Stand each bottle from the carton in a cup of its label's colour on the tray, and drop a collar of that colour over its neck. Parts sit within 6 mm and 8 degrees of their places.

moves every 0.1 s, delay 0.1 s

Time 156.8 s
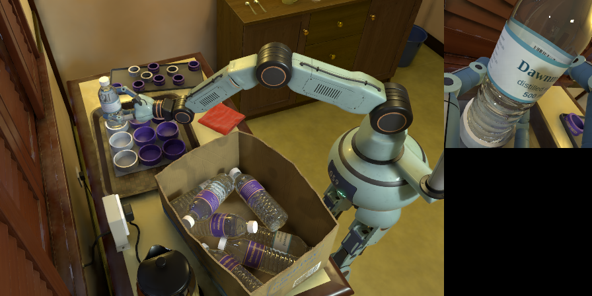C546 R408726516401507512512500599074t500458652i542524646m465528647e538667497

R500501501t500505500i499501500m499501500
R500500502t500500499i502502500m499502500
R500500502t500497499i505500500m498502500
R500499502t500494498i508501500m495502500
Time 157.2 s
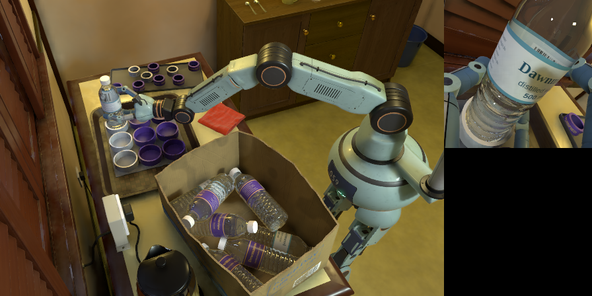C546 R408726517401507512512500599077t500457652i541527646m463530647e539667497

R500497502t500479494i520508499m481506499
R500496502t500477494i527512498m479506499
R500497502t500487496i516508499m486502499
R500497502t500499500i502501500m497498500
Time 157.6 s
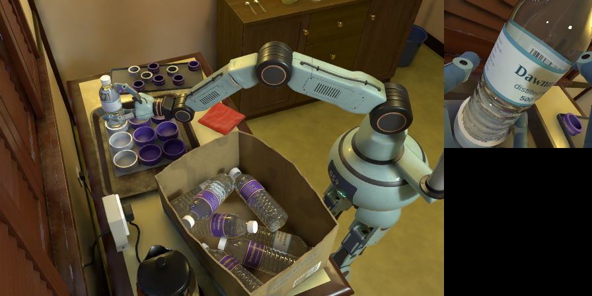C546 R408725518401508512512499599101t500444648i554531647m453533647e539667498

R500497502t500505501i492496501m504495500
R500497501t500504501i490495501
Ri490495500
Rt500501500
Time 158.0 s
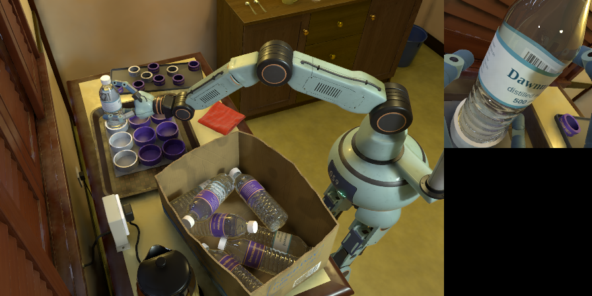C546 R408724518401507512512499599113t500438646i561534646m446532647e539666498

Rt500501500
hold
R505497500t500499500i500500501m499500500
R518487497500500497500
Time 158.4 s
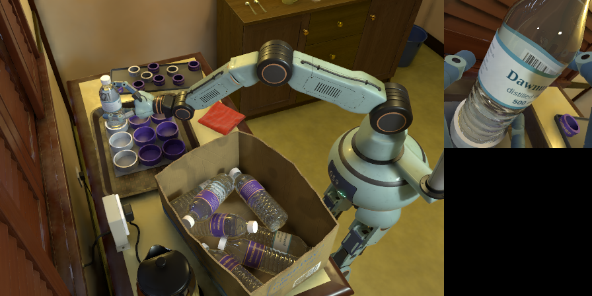C546 R408724518401508512512499599105t500440647i553530646m448530647e539666498

R530476492501500494500
R535469484503498491500
R535469475505496488500i500500499
R531471465506495486500
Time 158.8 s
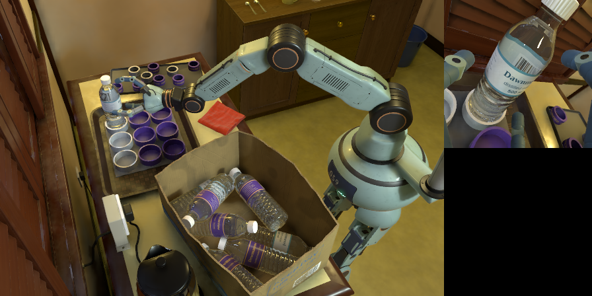C546 R419715515402515511511496599106t500439647i553531647m447530647e547649495

R528474458507494486500
R526477455507493486500
R525479454507492486500
R524481453506491486500
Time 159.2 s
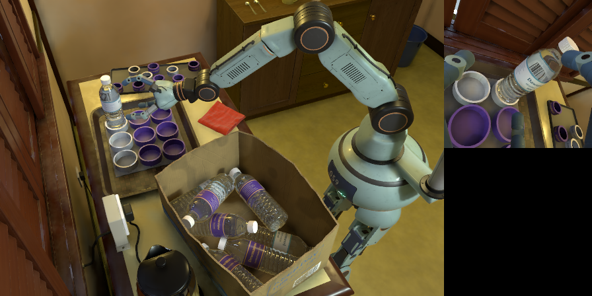C546 R432704498406533506501485599106t500439647i553531646m447530647e561631488

R524481452506490487500
R524482452506490487500
R525482451506490487500
R525483452506490487500
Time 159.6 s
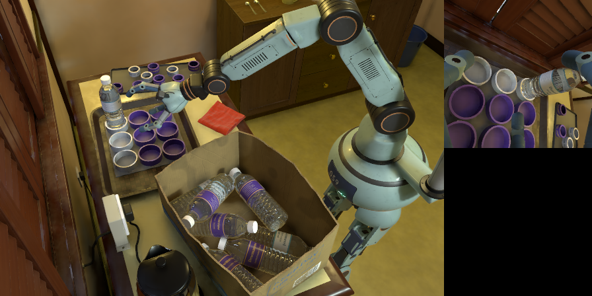C546 R443696478414550497483476596106t500439647i553531646m447530647e573621481

R526484451506489487500
R526485451505488488500
R527486452505488488500
R528487452505488487500
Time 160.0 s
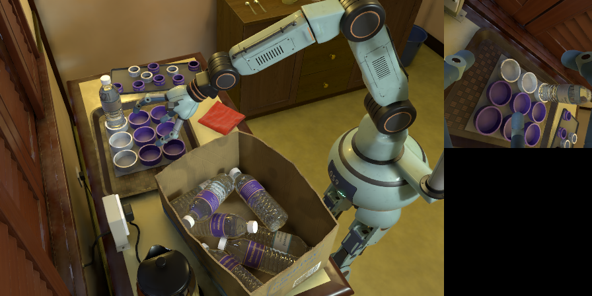C546 R454690457425566490464472589106t500439647i553531646m447530647e582616476

R528490454505487487500
R528492454505486486500
R528496456505486486500
R527500458505486487500
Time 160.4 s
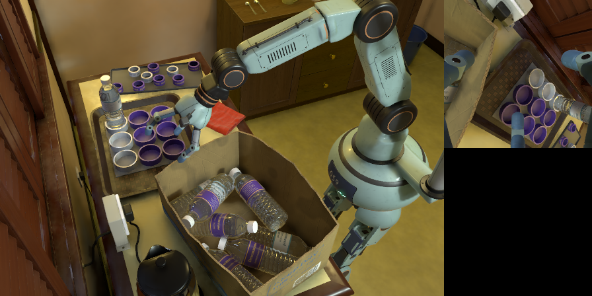C546 R466686440439578485446473580106t500439647i553531646m447530647e586614472

R526505462505487487500
R523512466505487486500
R519518471505487487500
R514523479505488488500
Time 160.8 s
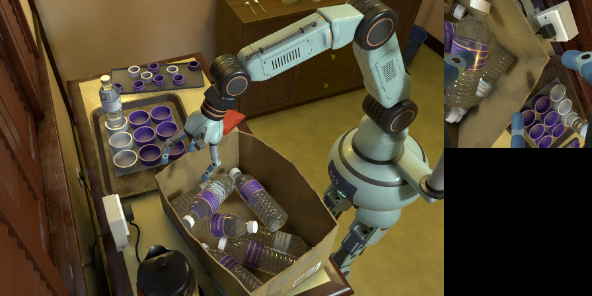C546 R480688421462591482425481563106t500439647i553531646m447530647e583617466

R509522486504491490500
R504513494502495495500
hold
hold
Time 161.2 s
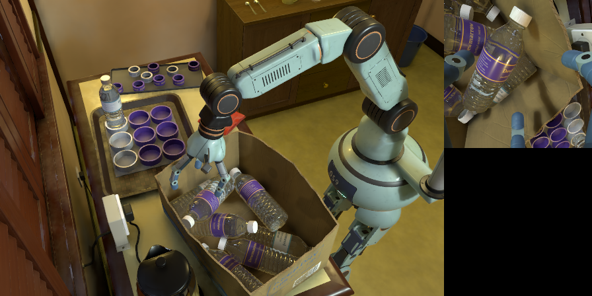C546 R484696414476596484415488551106t500439647i553531646m447530647e577621462

hold
R505511508500501500500
R510524515
R511532517501501500500
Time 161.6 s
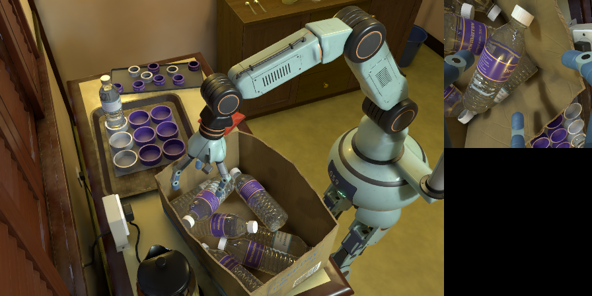C546 R485698415476596484415488551106t500439647i553531646m447530647e578621462

R508536514
R505537508
R502535503
R500530501
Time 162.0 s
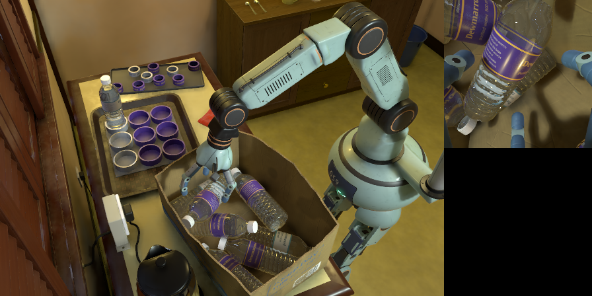C546 R489713421476596485416487552106t500439647i553531646m447530647e578620464

R500524501
R500513500
hold
hold
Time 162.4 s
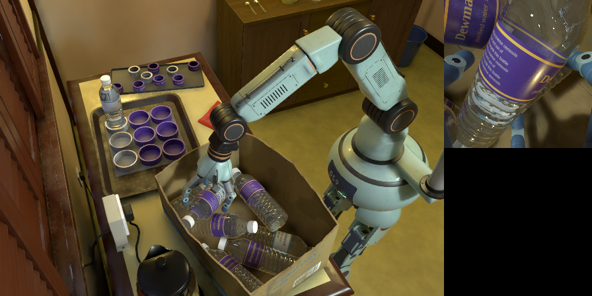C546 R489723422476596485416487552106t500439647i553531646m447530647e575623463

hold
R500500500t500522500i486492500m514492500
Rt500523502
Rt500521502
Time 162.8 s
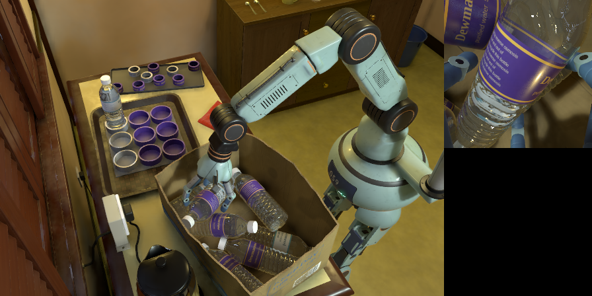C546 R489723421476596485416487552091t500449647i547527646m453527647e575622463

Rt500518502i495497500
Rt500519501i496497500m507495499
Rt500521500i495495501m509491499
Ri493493501m511488499
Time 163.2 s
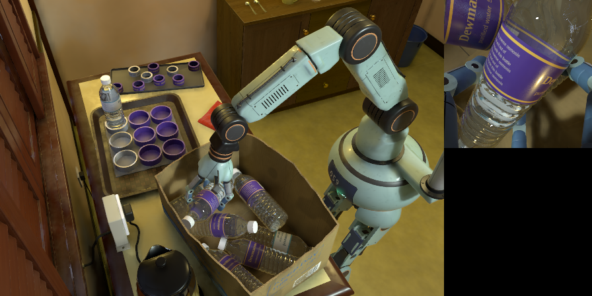C546 R490723421477596485415488552078t500455651i541525646m459527647e575622463

Ri492491500m512484498
Ri492489499m513481497
Ri493489498m512478496
hold
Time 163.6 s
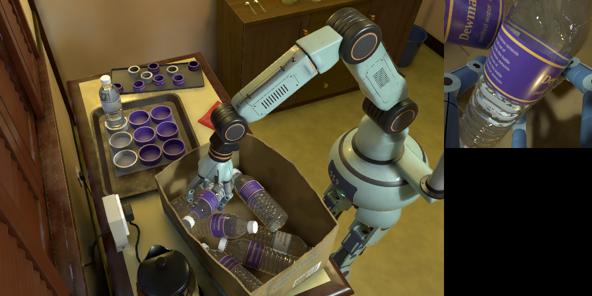C546 R490723421477596485415488552074t500455652i538523648m462525647e575622463

hold
R499491501500501501500i502501499m499499499
R499481501500501502500i503501498m499498499
R499472501499502503500i505501498m499497499
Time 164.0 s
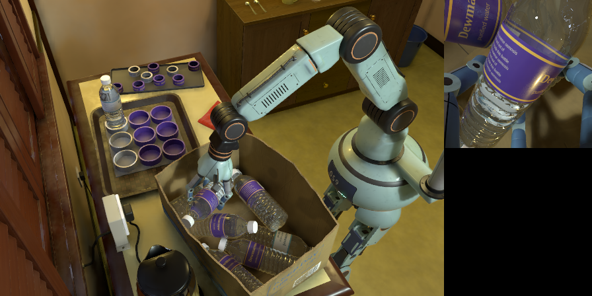C546 R489721422476596485415487552075t500456652i538524647m461526647e576622463

R499467502498503504500i505496498m500489499
R500463504498503505500i505490499m501482499
R499463504499503505500i504484499m504480498
R499476503499502504500
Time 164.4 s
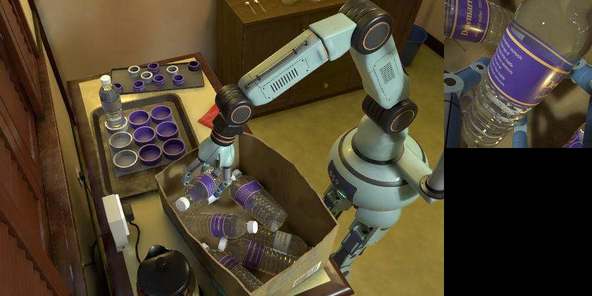C546 R489707423469594484418483555076t500459652i540527645m459527646e582617466

R500491501
hold
R500499500
R500496501500501500500
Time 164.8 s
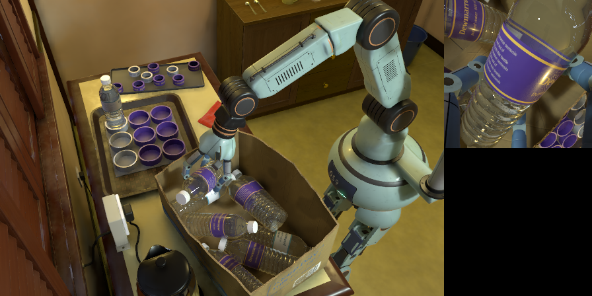C546 R488703423466593484420481556075t500456652i541523645m461525646e585616467

R497483504498504504500
R493468507496507508500i497499502m500497501
R491458511495509511500i496499503m501494501
R488456515494510512500i494498503m501492500
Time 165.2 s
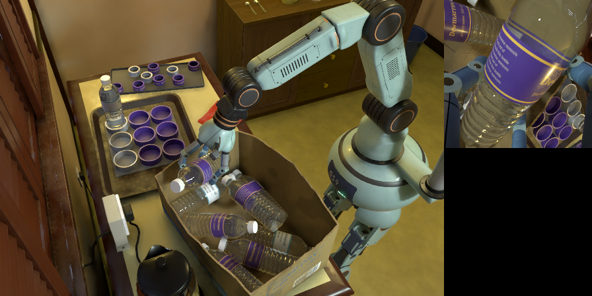C546 R486694425458589483426477563076t500457652i540525646m460527647e588614469

R483460520494511513500i495492501m503486499
R480467525494511514500i496486500m506482498
R477476530494511514500i499481496m508479496
R474484534494511514500
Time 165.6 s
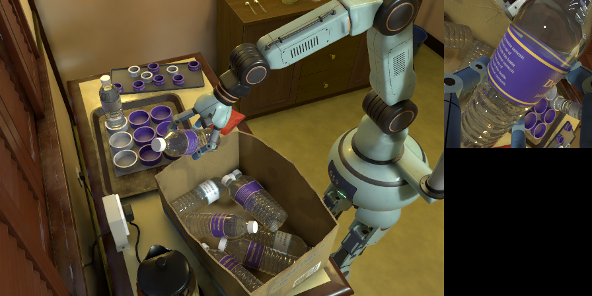C546 R477678434439577483442470576076t500457652i537527649m457524647e596610473

R471496537494511514500
R470506539494511513500
R470513541494510513500
R471516541494508512500
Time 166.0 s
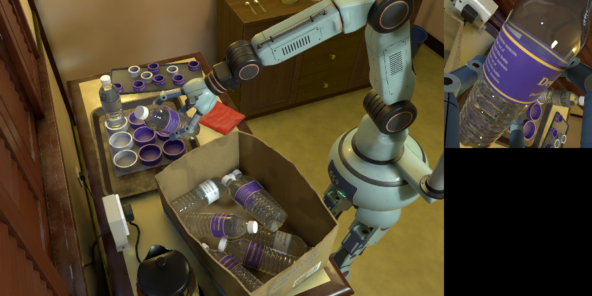C546 R464677451422562488462469587075t500454652i538523646m459522646e594610476

R473519541493507511500
R474521542493507511500
R475521543493506511500
R476521544493505511500
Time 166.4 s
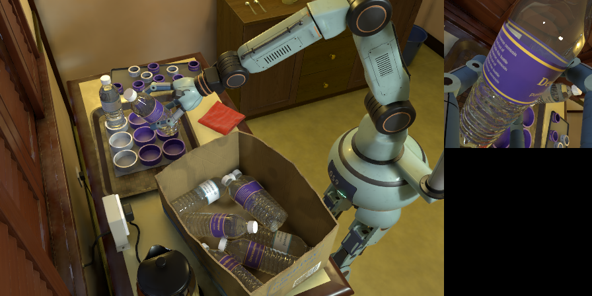C546 R453684466413549491475472593075t500454652i537523646m459521646e585614479

R477522544492504510500
R477522544492504510500
R479522544492504510500
R480522544492504511500
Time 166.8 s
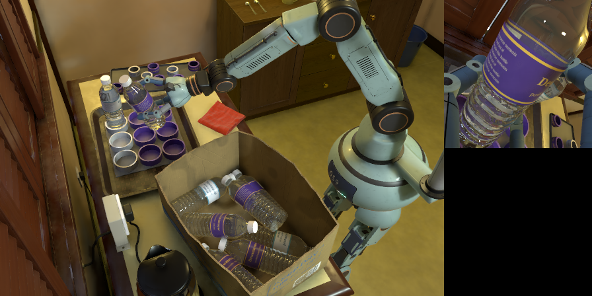C546 R441695487406532491485482597075t500454652i537523646m459521646e572621485

R482523544492503511500
R483522543492503510500
R486519540492502509500
R488518536493502509500
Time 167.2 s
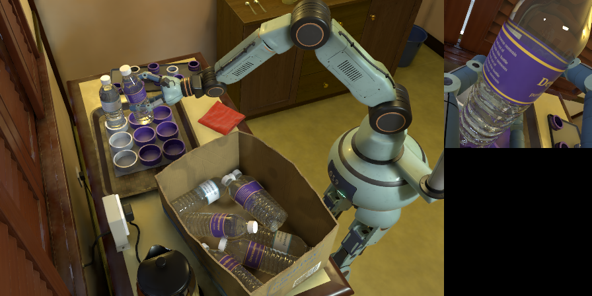C546 R433703504402518492491491599075t500454652i537523646m459521646e559634495

R491515529495502508500
R493512523496501506500
R496506514497501503500
hold
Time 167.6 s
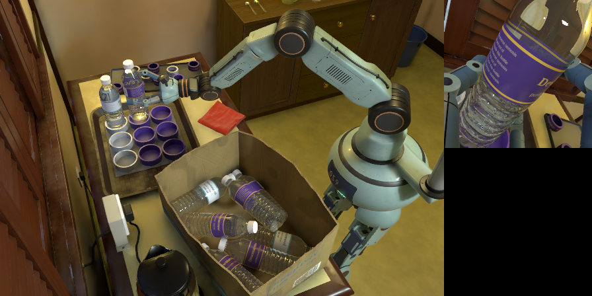C546 R428711518400505493493500600075t500454652i537523646m459522646e551645503

R501498499500500500500
R501499499
hold
hold
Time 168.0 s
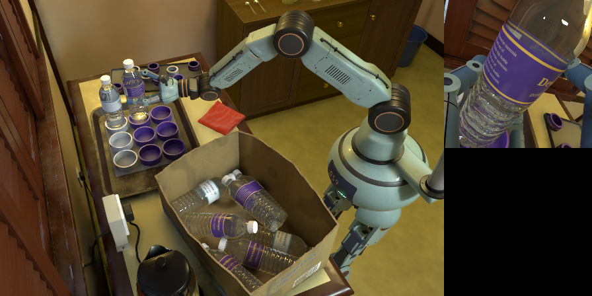C546 R428711518400505493493500600075t500454652i537523646m459521646e550646503

hold
R497507509501500501500
R493516518502500502500
R493523516502500501500
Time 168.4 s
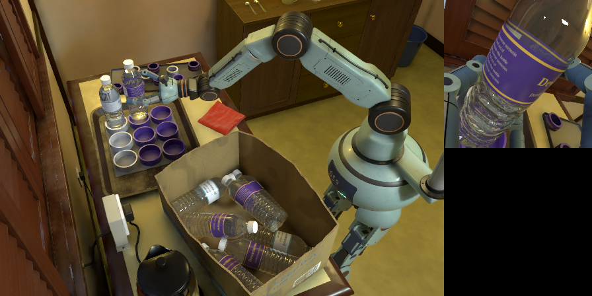C546 R427713521400504494494499600075t500454652i537523646m459521646e550648504

R497524509
R500522503
R501518500
R500510500
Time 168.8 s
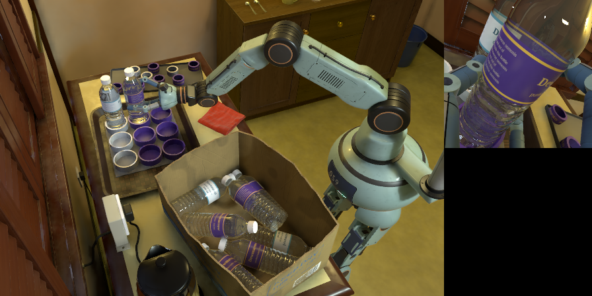C546 R426722525400504494493497600075t500454652i537523646m459521646e545657508

hold
R501500500500500500500
hold
Rt500516498i501500500m502501500
R500500500500500500500t500505500m501500500
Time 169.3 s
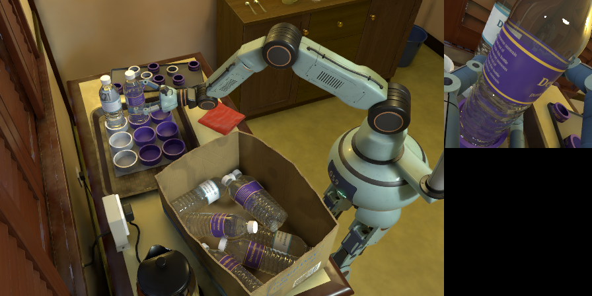C546 R426725525400503493493497600075t500454652i538523646m459521646e544659508

Rt500498500i501500500m499500500
Rt500495499i503498500m497498500
Rt500494499i505499500m495499500
R500500500t500483494i516506500m485507500
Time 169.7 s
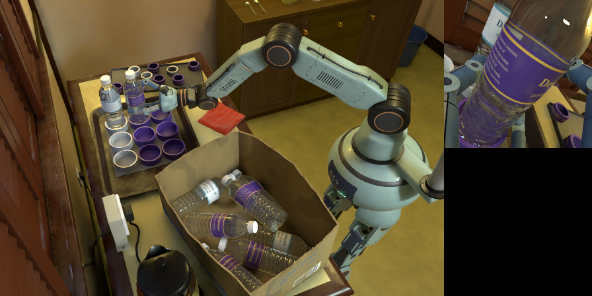C546 R426725525400503493493497600078t500453652i538526646m458525646e544659508

Rt500477492i528513499m474515499
Rt500488495i522511499m481512499
Rt500500498i508504499m494505499
Rt500507501i495497500m505498500
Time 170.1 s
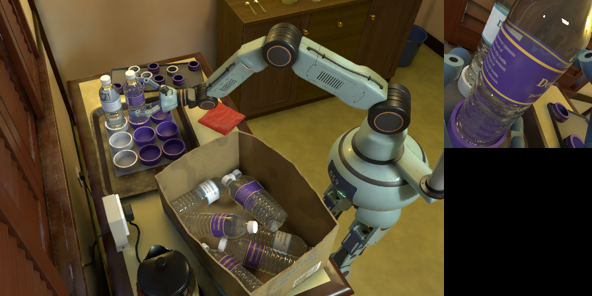C546 R426725525400503493493497600125t500432645i561535646m436535647e544659509

Ri490495501m507497500
Rt500503501i491495501m505497500
hold
Rm501500500
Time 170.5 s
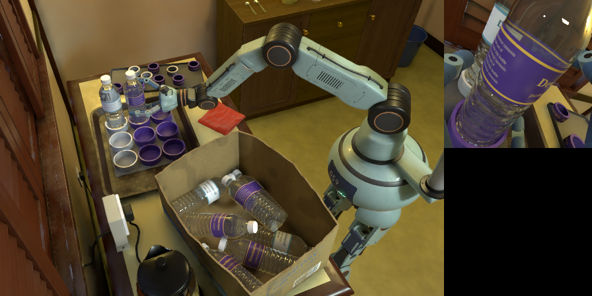C546 R426725525400503493493497600113t500439646i556532646m442534646e544659509

Rm499501500
hold
Rm500500501
Rm501499500
Rm502498500
Rm505497500
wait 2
Rm502499500
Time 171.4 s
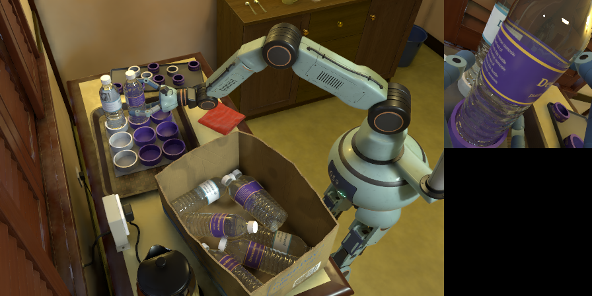C546 R426725525400503493493497600105t500440647i552530647m447531647e544659509

hold
R500499501
R500498501
hold
R500498500
R500498501
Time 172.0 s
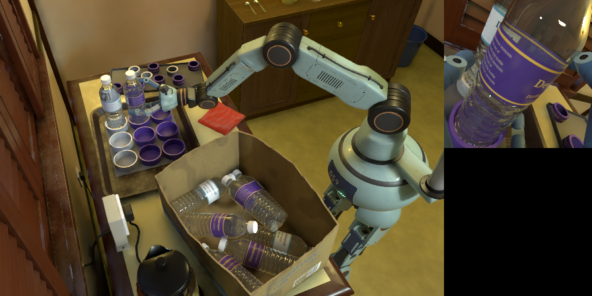C546 R426725525400503493493497600104t500440647i552530647m448530647e545659509

R500498501
R500498501
hold
hold
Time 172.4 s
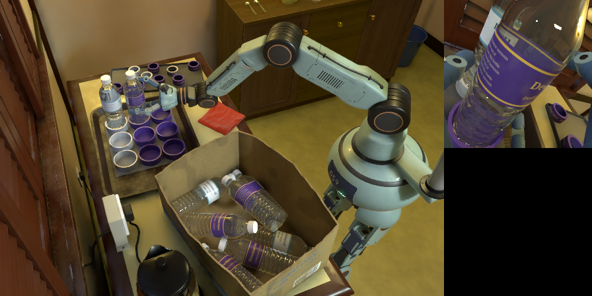C546 R426724525400503493493497600104t500440647i552530647m448530647e545658509

hold
R514491500500501498500t500499500i501501500m499501500
R528481499501502495500
R535472492504502492500
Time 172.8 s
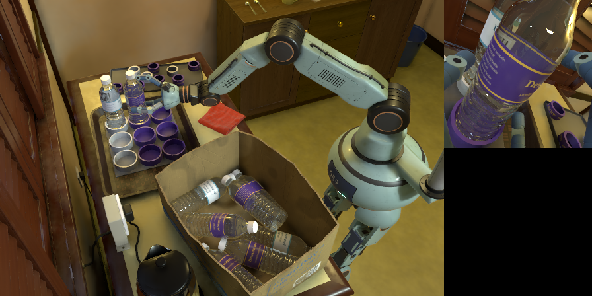C546 R430721526400505495494497600105t500439647i552530647m448530647e546655508

R536469482508501490500
R532471470511500489500
R527474462513499488500
R523476457513498488500
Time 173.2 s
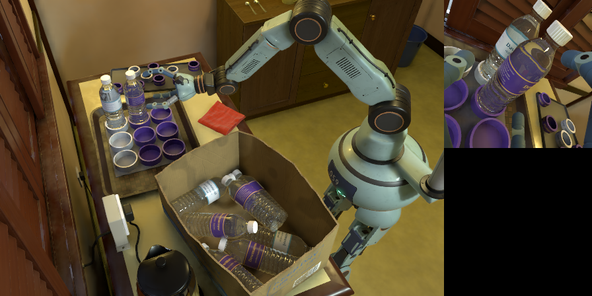C546 R444709517402520498495485599106t500439647i553531647m447531647e560634501

R521478454513497488500
R520480454512496488500
R521480453512495488500
R521481454511494489500
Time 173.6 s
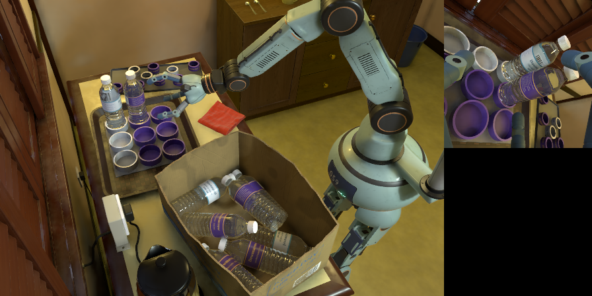C546 R453700497407536499486467593106t500439647i553531647m447531647e575620489

R521481454510493489500
R521482456509492488500
R523482455509490488500
R525482455509489489500
